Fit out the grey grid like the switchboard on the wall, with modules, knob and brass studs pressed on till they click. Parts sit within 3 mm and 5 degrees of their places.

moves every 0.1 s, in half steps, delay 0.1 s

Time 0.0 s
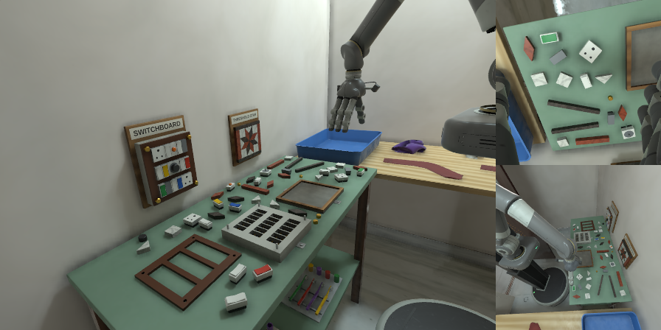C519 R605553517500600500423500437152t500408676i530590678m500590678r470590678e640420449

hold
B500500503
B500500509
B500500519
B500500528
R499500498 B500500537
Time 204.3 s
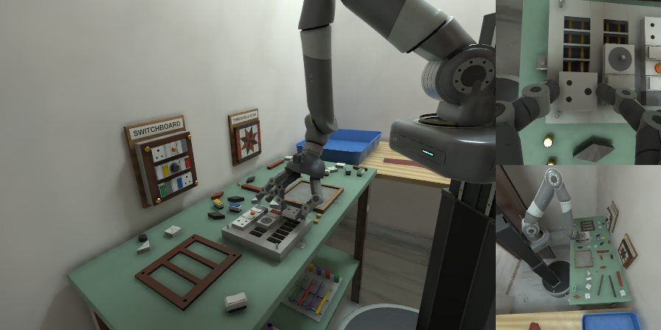C519 R529596423461585464423492563039t500467676i530610668m500530677r470608668e552441425

hold
hold
R496500497496500497500
R493502499495498494500
R494512501496498495500
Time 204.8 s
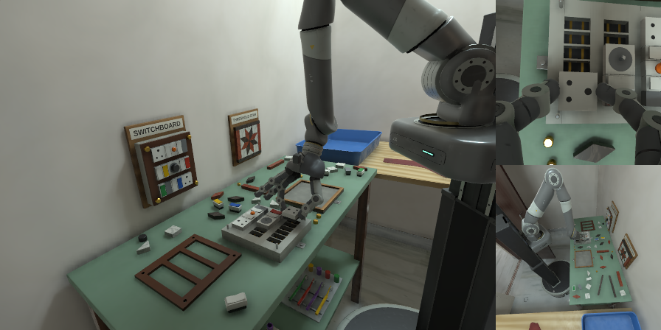C519 R529596423463585462423494563039t500467676i530616664m500530677r470615664e552441425

R497520499496500497500
R499524498
R498522501
R501516502
R501510502
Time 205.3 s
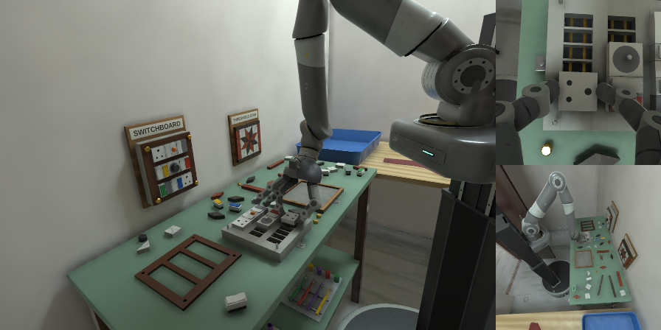C519 R528601422464584460422497563039t500467676i530616664m500529677r470615664e548446427

hold
hold
R503504501
R503496501
R501484502
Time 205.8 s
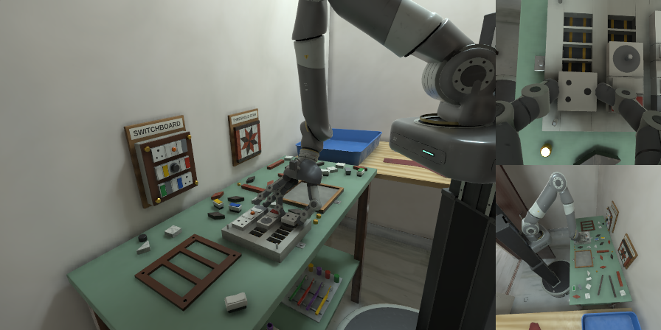C519 R528601422464584460422497563039t500467676i530616664m500529677r470615664e548446427

R500474500
R500474500
R500484500
R500492500
hold
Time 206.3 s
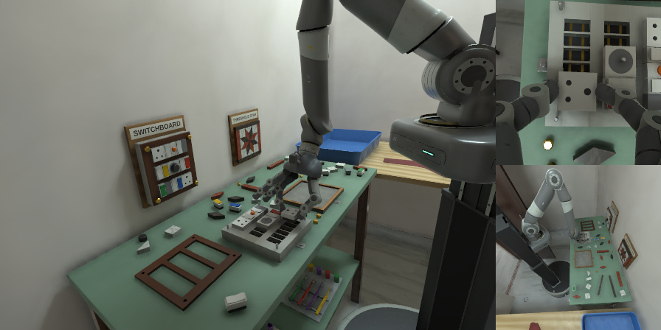C519 R528596423464585460422497563039t500467676i530616664m500529677r470615664e552441426

hold
hold
R497504499502498499500
R497506499
R499512498
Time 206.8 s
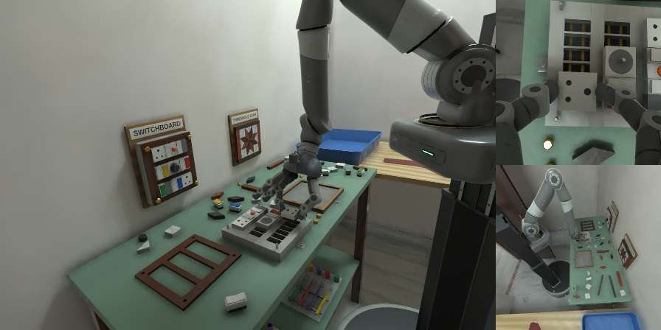C519 R528596422465585461422497562039t500467676i530616664m500529677r470615664e551442425

R500520500502500499500
R501524502
R500522500
R500514500
R501510502
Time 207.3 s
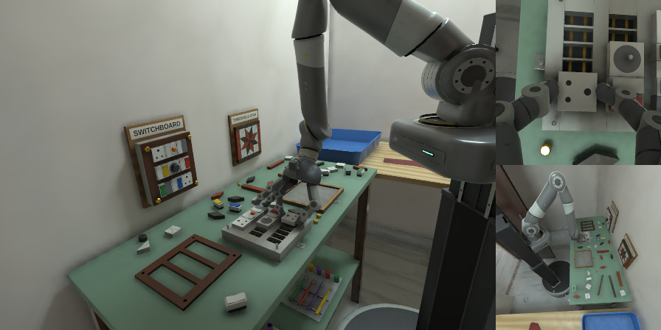C519 R528601422465585461422496562039t500467676i530616664m500529676r470615664e548446426

hold
hold
R500514500
R500518500
hold
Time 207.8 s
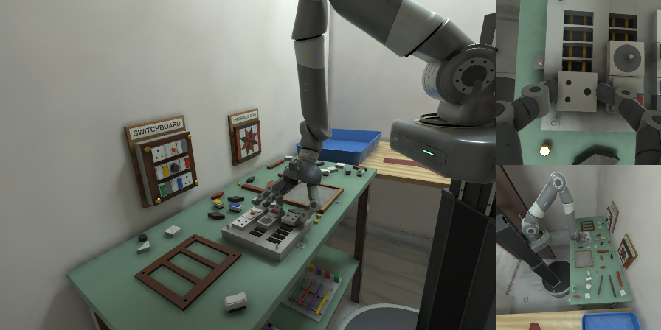C519 R528602422465585461422496562039t500466676i530616664m500528676r470615664e548447427

Rt500510498i500507494m500488497r500507494
hold
Ri500507494r500507494
Ri500505496r500503498
R500508500r500501500
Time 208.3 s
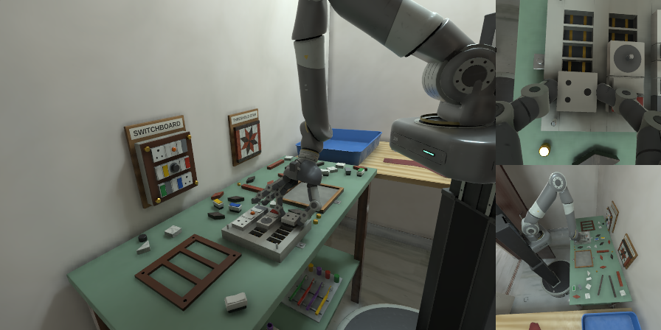C519 R528602422464585462422495562039t500466676i530624657m500529675r470623658e548447427

R500500500i500502498m500493499
R500484500
R500472500i500503497r500503497
R500472500i500503497m500490498
R500480500t500508498i500503497
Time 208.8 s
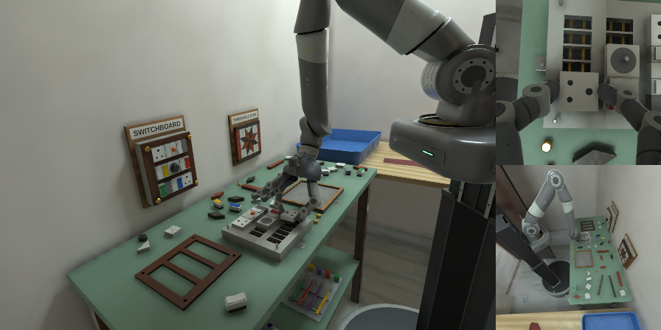C519 R528597422465586462422496562040t500468676i530626656m500531677r470625657e551442425

R500490500i500503497
Ri500503497
Ri500503497m500490498
hold
R500498500
R500492500
R499484498
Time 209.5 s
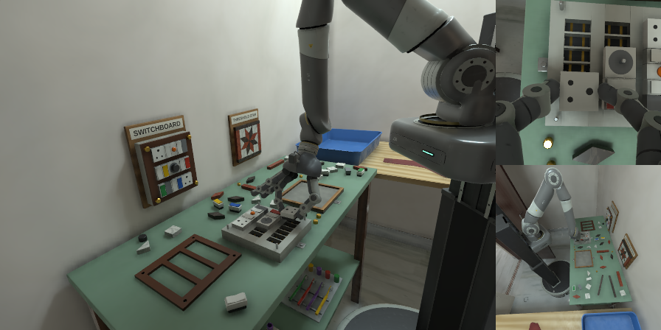C519 R528595422465586461422496562041t500468676i530626656m500532677r470626655e553440424

R492474488
R482468473
R466474450503500501500
R450484429
R436494411505498502500
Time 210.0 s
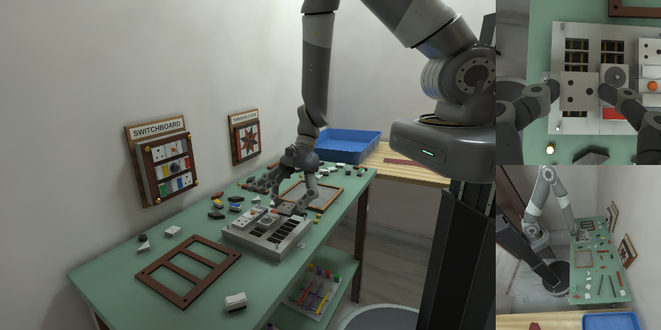C519 R522589414465586462422496562041t500468676i530626656m500532677r470626655e557434414

R430498403506500504500
R431502396505500502500
R432506398504500503500
R439520412504500503500
R451534433504500503500
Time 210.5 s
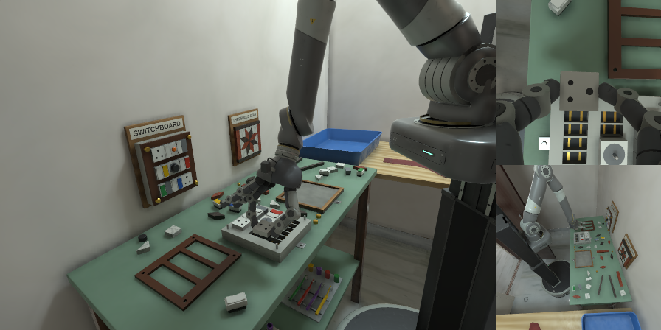C519 R503590387464587466422492561041t500468676i530626656m500532677r470626655e554436396

R471546459
R488550484
R497540499
R501524502
R501510502501500502500
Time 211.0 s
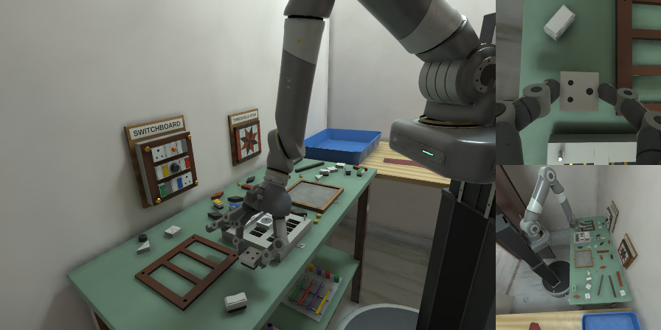C519 R498601379463587467422490561041t500468676i530626656m500532677r470626655e545446389

hold
hold
R500502500
R500506500
R502510499501502502500
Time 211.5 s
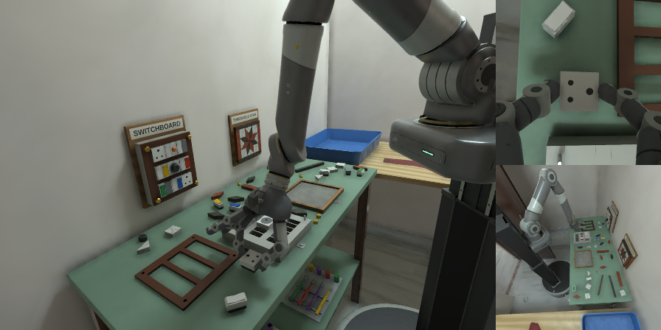C519 R498602380463587467422490561041t500468676i530626656m500532677r470626655e545447388

R503514501
R500520500501500502500
R498524501
R500522500e486518498
R502516499e491514500
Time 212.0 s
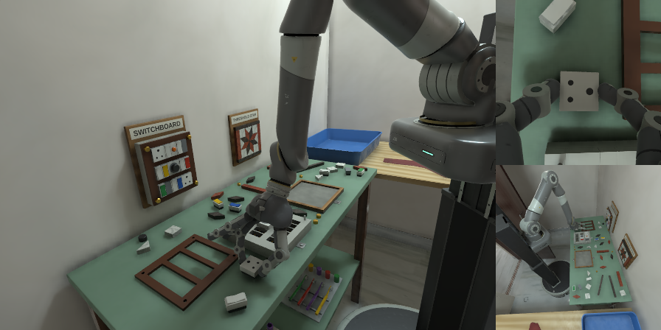C519 R498608380462587468422488562041t500468676i530626656m500532677r470626655e541452386

R503510501e495510498
R500506500e496506497
Re497502499
R500502500
hold
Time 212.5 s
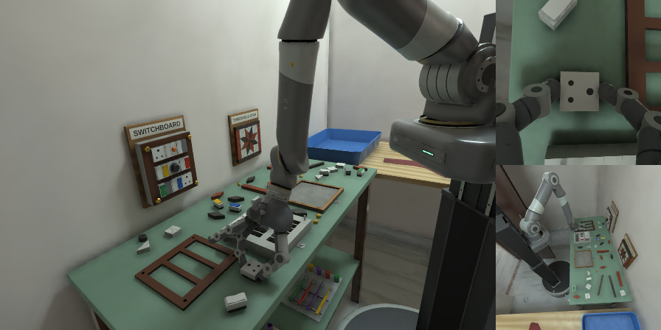C519 R498609380462587468422488562040t500469676i530626656m500532677r470626655e540453386

hold
Rt500504499i500501499m500495499
Rt500499500i500501500m500499500
Rt500498500m500501500
Rt500497500m500502500
Rt500496500m500503500
R500502500m500503500
Rt500496500
Rm500499500
Rt500496501
Rt500496501
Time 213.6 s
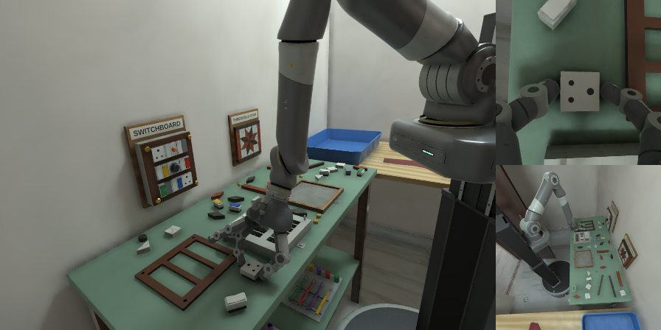C519 R498609380462587468422489562047t500465675i530626655m500535678r470626655e540453386

Rt500496501
Rt500496501
Rt500496501
R502498499t500495501
R504492503
R507480505t500497501
R511466508t500499500
R512450510502500499500t500501500i500499501m500501500r500499501
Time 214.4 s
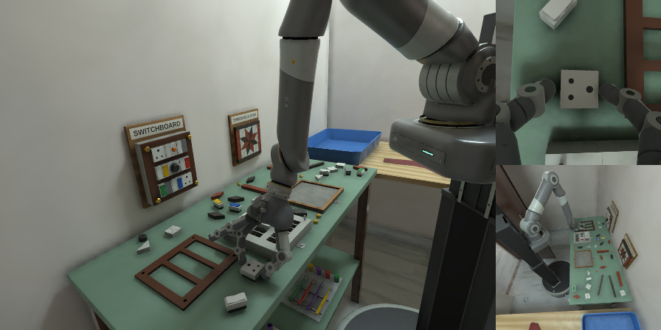C519 R499606380462587468422488562051t500461676i530626655m500535678r470626655e543449387

R508434507503500496500
R505442502505500493500
R501468497509500491500i500499501r500499501e532464515
R497490495508500489500e517482516
R496496495508500489500e509488522
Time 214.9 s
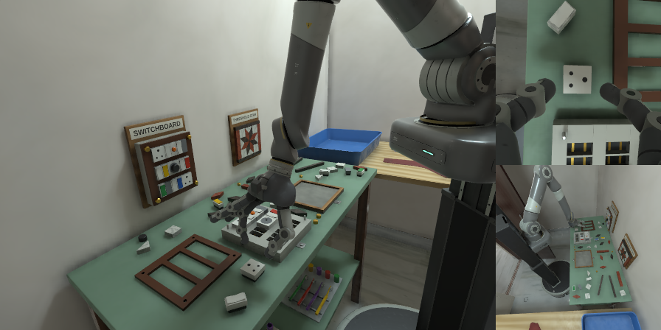C519 R501594381466590473422489561051t500461676i530625656m500536678r470625656e553437391

R495494498510500488500
R496492497510500488500
R496492495509500491500
R494494496509500491500
R496494495509502491500
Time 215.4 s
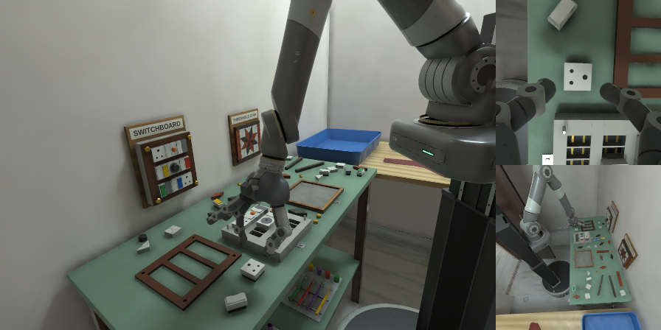C519 R499592381475595480421492561051t500461676i530625657m500536678r470625657e555435393

R496496493512502488500e509506424
R495498494514500487500e509514413
R496500495515500486500e510520412
R496500495515502486500
R496502495515502486500
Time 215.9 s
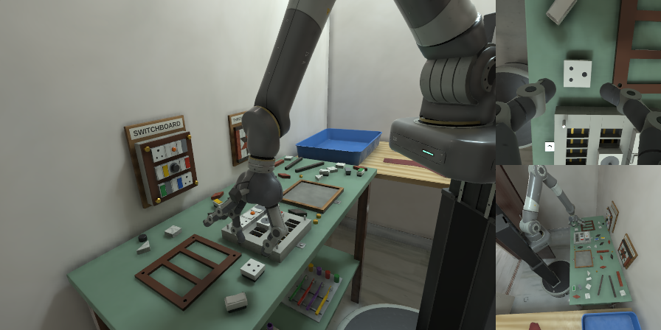C519 R498591379486599492421494560051t500461676i530625657m500536678r470625657e558439372

R493506495514500484500
R493510495514500487500
R496512497509500491500
R500512500
R501508502
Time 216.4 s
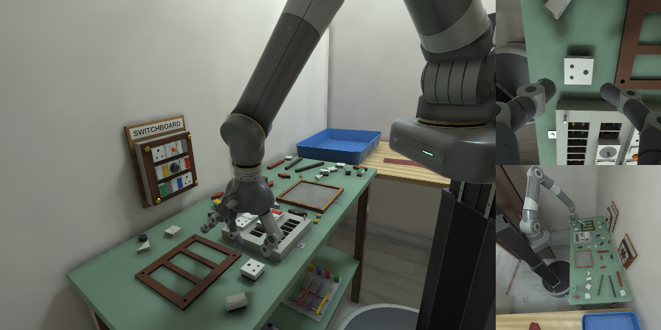C519 R497594379498600503421496561051t500461676i530625657m500536678r470625657e557447360

hold
hold
R500506500
R498514501
R498528501
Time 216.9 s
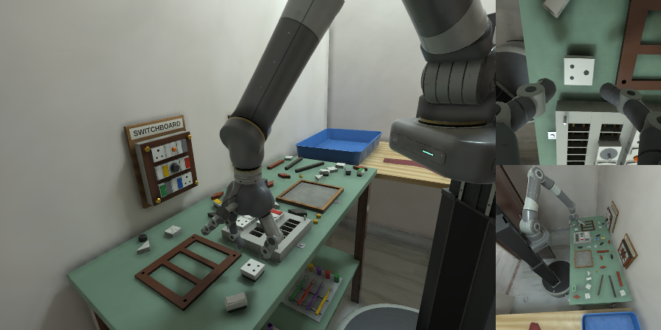C519 R497595379497600502420496560051t500461676i530625657m500536678r470625657e556448360

R498540501501498502500
R499544503
R498542501
R500532500
R500518500
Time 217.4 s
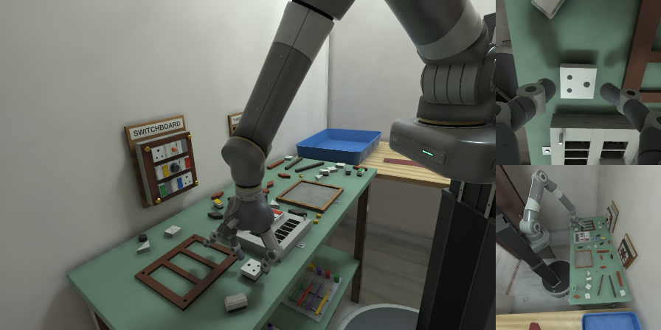C519 R497606379497600503420496560051t500461676i530625657m500536678r470625657e550454360

R500506500
R500502500
R500500500
hold
Rt500505500m500497501
Rt500506500m500491501
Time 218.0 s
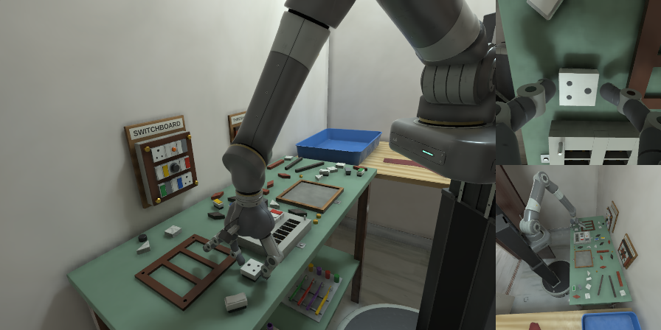C519 R497608379497600503420496560050t500462676i530625657m500536678r470625657e549455360

R501500502m500496500
Rt500506500m500494500
Rt500503499m500495499
Rt500507498i500497503m500487497r500495504
Rt500512496i500493506m500480493r500493506
Rt500513496i500491508m500479493r500493506
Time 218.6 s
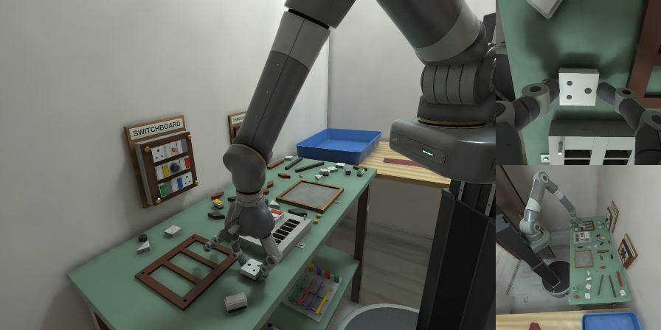C519 R497608379497600503420496560040t500467676i530624658m500530678r470623658e549455360

Rt500514496i500492507r500492506
R500500500i500492506r500492506
R500502500i500492506r500492506
Ri500494504r500492505
Ri500494504r500492505
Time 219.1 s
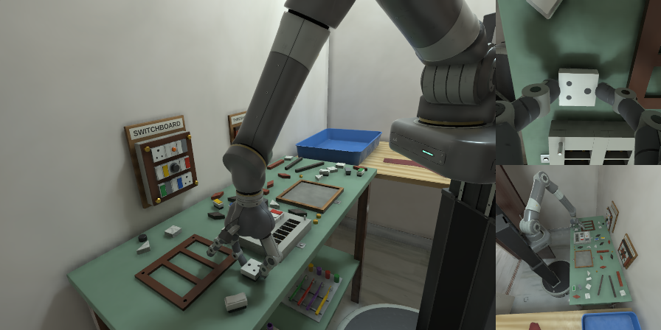C519 R497608379497600503420496560039t500467676i530611668m500530678r470611667e549455360

R500496500i500497502r500492505
R500484500i500496502r500492505
R502466499r500492504
R503450501
R504434505i500496502r500496502
